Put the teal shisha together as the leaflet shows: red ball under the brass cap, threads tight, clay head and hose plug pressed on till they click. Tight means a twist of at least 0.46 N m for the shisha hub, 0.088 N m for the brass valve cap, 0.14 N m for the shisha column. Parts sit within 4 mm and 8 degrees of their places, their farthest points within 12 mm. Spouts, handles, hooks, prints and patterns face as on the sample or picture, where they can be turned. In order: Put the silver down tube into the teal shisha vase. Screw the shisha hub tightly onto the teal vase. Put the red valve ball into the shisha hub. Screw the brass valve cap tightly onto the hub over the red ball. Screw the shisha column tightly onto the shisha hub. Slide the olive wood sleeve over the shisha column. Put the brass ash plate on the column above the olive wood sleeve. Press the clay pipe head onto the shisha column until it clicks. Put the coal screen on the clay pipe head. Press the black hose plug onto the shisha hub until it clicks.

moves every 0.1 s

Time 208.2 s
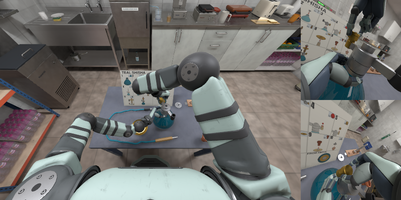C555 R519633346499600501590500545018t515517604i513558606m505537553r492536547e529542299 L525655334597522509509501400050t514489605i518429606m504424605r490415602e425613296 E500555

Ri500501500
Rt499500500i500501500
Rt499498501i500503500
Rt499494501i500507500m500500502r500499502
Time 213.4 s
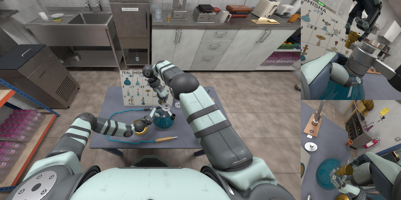C555 R519633346501600501576500435018t513518605i513560606m505536562r492534555e528562306 L525655334597522510510501400050t513489605i518429606m504424605r490415602e425613296 E500555

R501500498500521500500t500501499i500497499
R501500498500535500500t501508498i501491497m500500499r500500499
R501500498501545500500t501515496i502484495m500500497r500500497
R501499499501549500500t502519495i503481494
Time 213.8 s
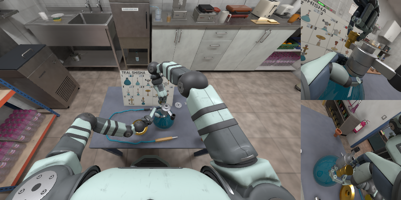C555 R519633346501600501536501407016t512519604i513558605m505536561r492534554e537562308 L525655334597522509510501400050t513490605i518429606m504424605r490415602e425613296 E500555

R501499499500550501500m500500497
R501499499500550501500m500500497r500500498
R501499498500550500500r500500498
R501499498501550500500m500500497r500500498
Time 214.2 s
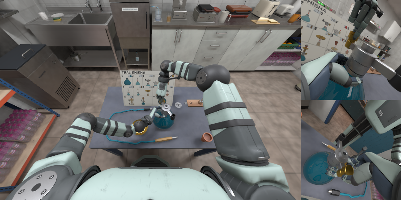C555 R519633346501600500462500407015t512520604i514557605m505536557r492534551e551556309 L525655334597522509509501400050t513489605i518429606m504424605r490415602e424613296 E500555

R501499499501550500500
R501499499500550500500t504518495m500500498r500500498
R501499498500550500500
R501499498501550500500m500501498r500501498
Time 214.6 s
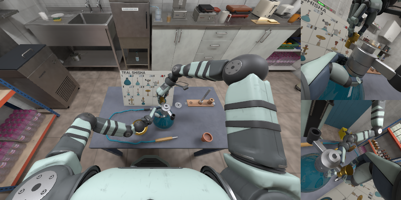C555 R519633346501600500409500459015t511520604i514558605m505536555r492534549e566545305 L525655334597522509509501400050t513489605i518429606m504424605r490415602e424613296 E500555

R502499498501550500500
R502499498500550500500e524485485
R502499498500550500500
R502499497501550500500r500501499
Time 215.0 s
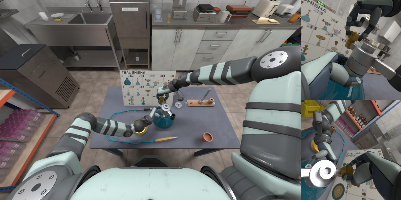C555 R519633346500600499405500532015t512520604i514558605m505537553r492535548e575537298 L525654334597522509509501400050t513489604i518429606m504424605r490415602e424613296 E500555

R502499497501551500500
R501499498500550500500t505516496
R501499498500550499500
R501499498500549499500
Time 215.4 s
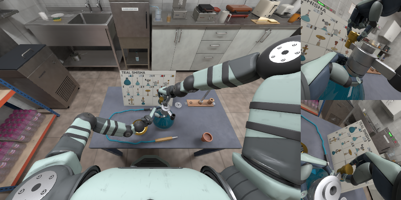C555 R519633346499600500453500588014t514521604i514559605m505537553r492536547e568531296 L525654334597522509509501400050t513490605i518430606m504424605r490415602e424613296 E500555

R501500497500549499500e449495504
R501500497501549499500t500515496
R501499498501550499500
R501499498500550499500
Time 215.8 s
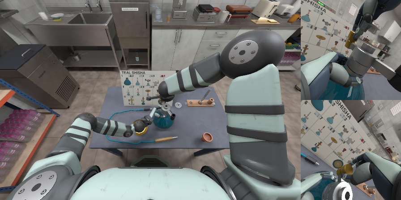C555 R519633346499600500525500597015t514521604i514559605m505537553r492536547e547531297 L525655334597522509509501400050t513489605i518429606m504424605r490415602e425613296 E500555

R501499498500550500500
R502499498500542500500t505516495
R502499497500531499500t509516496i500481494
R501499497500517499500t512517496
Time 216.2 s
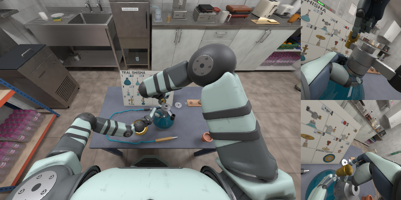C555 R520633346499600501576500565014t507521604i514557605m505537553r492536547e533537298 L525655334597522509509501400050t513489604i518429606m504424605r490415602e424613296 E500555

R499499498500506500500
hold
R498499499t513517495i502483495
hold
